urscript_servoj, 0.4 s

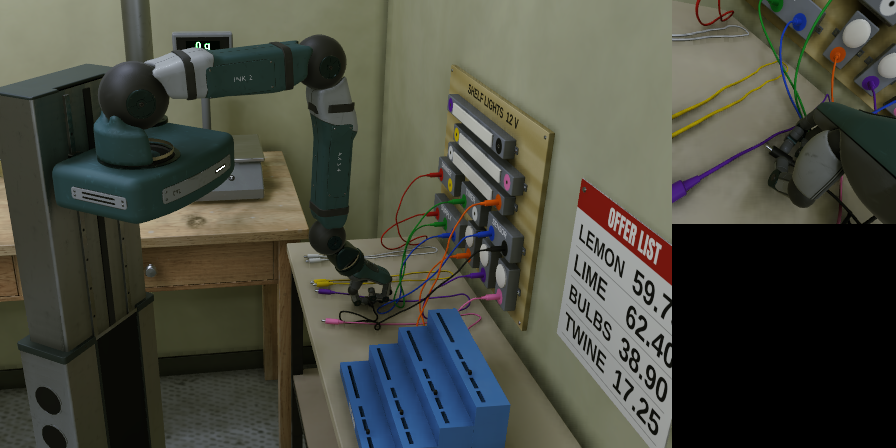R joints -50 78 104 -40 13, 352 384 -3, -9 11 -99, 77 64 0, 0, tips 17 35 106, 19 55 108, 6 44 69. Torso joints 901. Base. Camera 879 -1002 854, -37 83 -41, 91 41 2
servoj([-0.8745, 1.3663, 1.8171, -0.7013, 0.2251])
rq_move(255)
set_thumb([0.017, 0.035, 0.106])
set_index([0.019, 0.055, 0.108])
set_middle([0.006, 0.044, 0.069])
set_torso([0.901])
set_base([0.000, 0.000, 0.0000])

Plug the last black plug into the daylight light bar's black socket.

servoj([-0.8724, 1.3473, 1.8942, -0.8037, 0.3632])
set_thumb([0.018, 0.042, 0.103])
set_index([0.020, 0.048, 0.104])
set_middle([0.006, 0.044, 0.065])
set_base([0.000, 0.000, -0.0001])
